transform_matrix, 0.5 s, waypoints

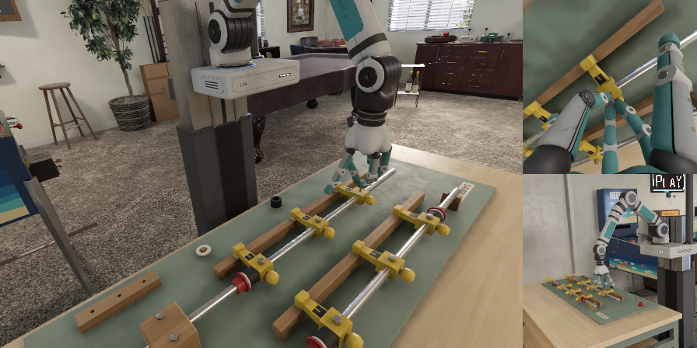R 567 -18 96, -3 1 -100, 100 0 -3, 8, tips 0 -11 147, 100 -32 140, 8 10 147, -6 10 146, -95 -30 143. Base. Camera 865 -600 452, -67 58 -47, 67 74 -6
matrix: 0.001 1.000 -0.028 0.567 1.000 -0.001 0.008 -0.018 0.008 -0.028 -1.000 0.096; gripper: 0.008; thumb: 0.000 -0.011 0.147; index: 0.100 -0.032 0.140; middle: 0.008 0.010 0.147; ring: -0.006 0.010 0.146; little: -0.095 -0.030 0.143
base: 0.000 0.000 0.000

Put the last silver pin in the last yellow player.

matrix: 0.001 1.000 -0.028 0.566 1.000 -0.001 0.008 -0.018 0.008 -0.028 -1.000 0.087; gripper: 0.000; thumb: 0.000 0.000 0.141; index: 0.101 -0.032 0.140; middle: 0.001 0.000 0.140; ring: 0.001 0.004 0.142; little: -0.099 -0.032 0.140
